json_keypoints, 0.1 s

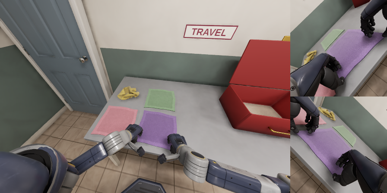R 349 -82 830, 9 3 -100, 97 23 9, 28, tips 15 25 124, 21 68 126, 4 68 125, -12 69 121, -27 70 109. L 360 113 830, 9 -2 -100, -96 28 -9, 28, tips 15 -25 124, 21 -68 125, 4 -69 125, -12 -69 121, -27 -71 110. Base. Head 12 43. Camera 114 17 1406, 72 15 -68, 20 -98 0
{"right": {"points": [338.8, -85.3, 949.5, 326.1, -87.9, 827.8, 372.8, -76.7, 832.3], "thumb": [15.2, 25.0, 124.3], "index": [20.6, 68.1, 125.7], "middle": [4.1, 68.4, 125.2], "ring": [-12.4, 68.8, 121.3], "little": [-27.0, 70.4, 109.3]}, "left": {"points": [349.6, 115.7, 949.9, 337.0, 119.7, 828.3, 382.8, 106.3, 832.5], "thumb": [15.0, -25.4, 123.9], "index": [20.7, -68.2, 125.2], "middle": [3.6, -68.5, 125.0], "ring": [-12.3, -69.1, 121.2], "little": [-27.3, -70.6, 109.6]}, "base": [0.0, 0.0, 0.000], "head": [0.202, 0.744]}

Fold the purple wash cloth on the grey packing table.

{"right": {"points": [338.9, -85.4, 949.9, 326.0, -88.0, 828.2, 373.0, -76.7, 832.7], "thumb": [14.5, 25.3, 124.3], "middle": [4.1, 67.6, 125.0], "ring": [-12.3, 68.6, 121.8], "little": [-27.7, 69.9, 109.3]}, "left": {"points": [349.8, 115.8, 950.1, 336.9, 120.0, 828.4, 382.9, 106.2, 832.6], "thumb": [15.1, -25.2, 123.9], "index": [20.7, -68.4, 125.2], "little": [-27.2, -70.5, 109.6]}, "base": [0.0, -0.1, 0.000]}
